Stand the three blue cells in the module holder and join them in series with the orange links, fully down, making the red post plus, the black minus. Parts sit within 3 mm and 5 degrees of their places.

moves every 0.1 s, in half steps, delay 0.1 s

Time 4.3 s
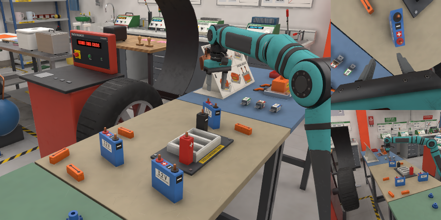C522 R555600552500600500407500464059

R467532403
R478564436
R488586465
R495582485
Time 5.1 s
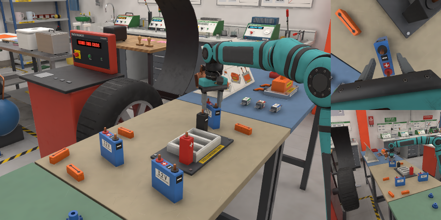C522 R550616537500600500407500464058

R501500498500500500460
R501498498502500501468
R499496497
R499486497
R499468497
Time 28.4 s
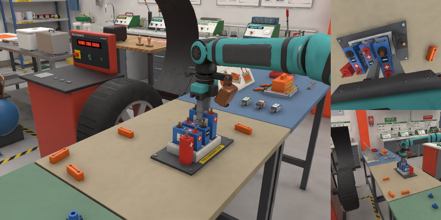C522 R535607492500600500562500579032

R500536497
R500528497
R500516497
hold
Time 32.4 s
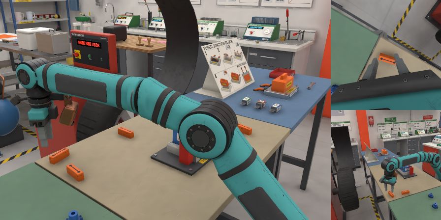C522 R402619464500600500491500600046

hold
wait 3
R502496498
hold
hold
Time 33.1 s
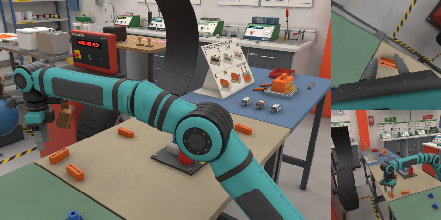C522 R401620464500600500491500600046

R504494500
hold
hold
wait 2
R506498501500490500500
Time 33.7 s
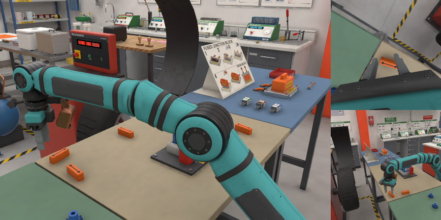C522 R401619464500600500491500600046

R512498501500478500500
R520496502500454500500
R530496502500434500500
R536496503500414500500
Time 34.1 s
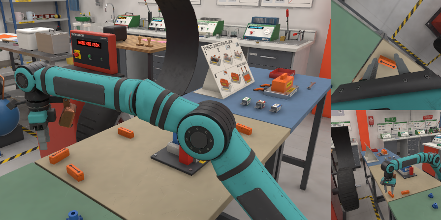C522 R403620465500600500471500596046

R541498504500404500500
R540502505500402500500
R537512505500408500500
R530536502500428500500
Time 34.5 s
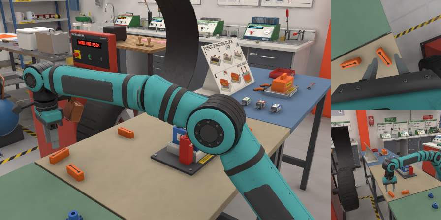C522 R409621465500600500426500567046

R523556501500450500500
R513562501500472500500
R508552502
R505532501
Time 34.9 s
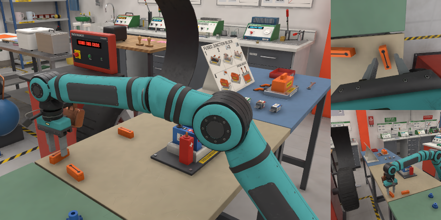C522 R411629466500600500413500549046

R504514500500500500460
R504504498500500500460
R504498498500500500460
hold
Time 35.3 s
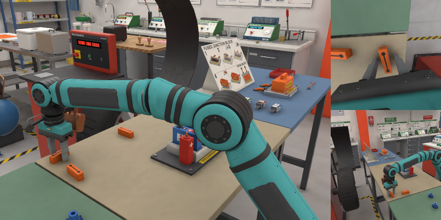C522 R412632466500600500412500548042

R503496501501500502460
R503496501501500502479
R503494501
R507482501500500500500
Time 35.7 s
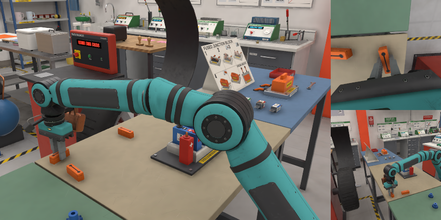C522 R412632466500600500412500548019

R514464501
R541432505500502500500
R571402509500504500500
R604382516500506500500
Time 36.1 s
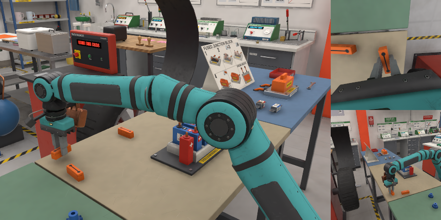C522 R417624467500600500413500549019

R626374516500506500500
R640378519500506500500
R649384522500506500500
R658404523500508500500
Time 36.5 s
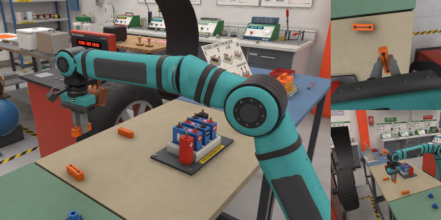C522 R435607469499600500414499551019

R667426525501508497500
R673454524501508497500
R675476525501508497500
R677490525500508500500
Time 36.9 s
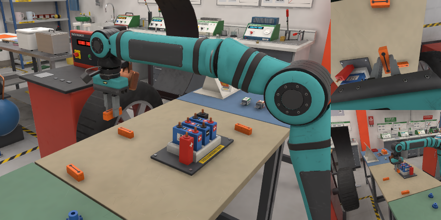C522 R465595474500600500417500556019

R676496526500508500500
R676498527500508500500
R675498526502508499500
R668502524500508497500
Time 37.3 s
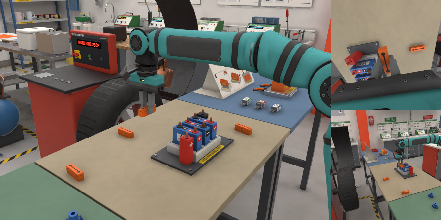C522 R493595478499600500420499559019

R655508522500508497500
R623518517
R585526512502504499500
R548522506
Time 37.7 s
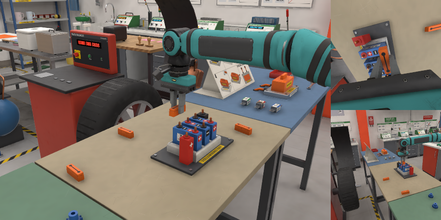C522 R515598481499600500422500562019

R522512503
hold
hold
hold
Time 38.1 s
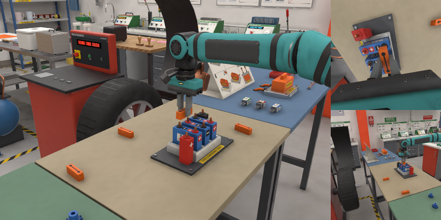C522 R518599482500600500422500563019

hold
hold
hold
hold
R502500499
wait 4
R499504498
R499512498
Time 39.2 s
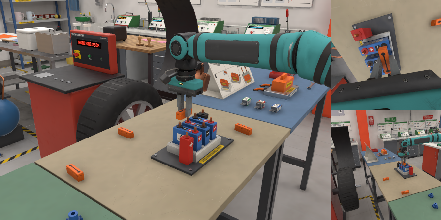C522 R518600482500600500422500563019

R499518498
R500520497
R502520499
R502522499
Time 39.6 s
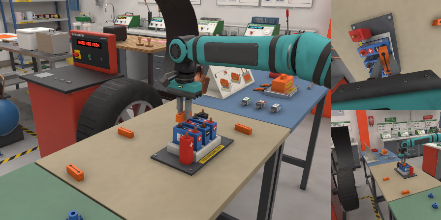C522 R517603482500600500422500563019

R502520499
R502518499
hold
R502504499
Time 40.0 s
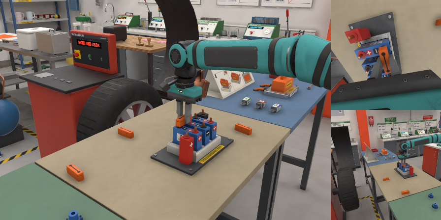C522 R517606482500600500422500563019

hold
hold
R502504499500500500513
hold
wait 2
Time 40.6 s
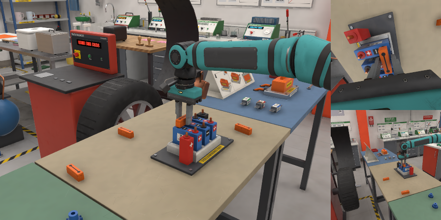C522 R517607482500600500422500563032

R502490499
R502478499
R500460497
R499438496500498500500
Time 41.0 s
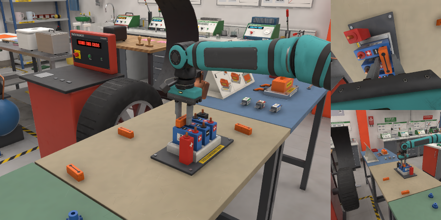C522 R517606482500600500422500563032

R487430490500492500500
R465438482500482500500
R434460468500468500500
R403478453500452500500
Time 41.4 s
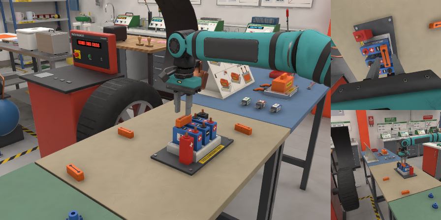C522 R514596480500600500419500558032

R378490440500440500500
R366496432500432500500
R359498429500430500514
R358498429498428501500
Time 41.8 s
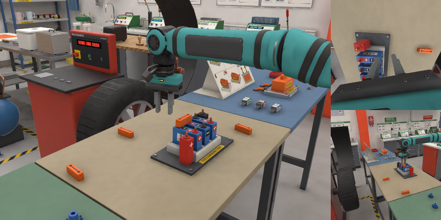C522 R497594473500600500406500533032

R355500428498428500500
R355502429498428502500
R356514429500428502500
R359534430500430502500
